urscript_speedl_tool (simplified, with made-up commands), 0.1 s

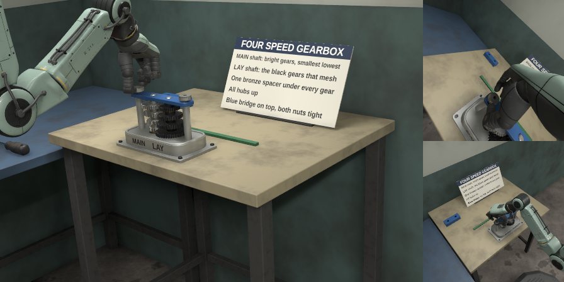R -209 360 1501, 0 100 1, 35 -1 94, 21, tips 22 28 128, 23 85 130, 8 52 90, -14 48 80. Base. Camera 494, -2 32 95, 100 6 0

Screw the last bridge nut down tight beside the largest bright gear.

speedl(in_tool([0.004, -0.010, -0.006, 0.00, 0.00, 0.00]), a=5)
rq_move(210)
set_thumb([0.000, 0.000, 0.000])
set_index([0.000, 0.000, 0.000])
set_middle([0.000, 0.000, 0.000])
set_ring([0.000, 0.000, 0.000])
set_base([0.000, 0.000, 0.00])
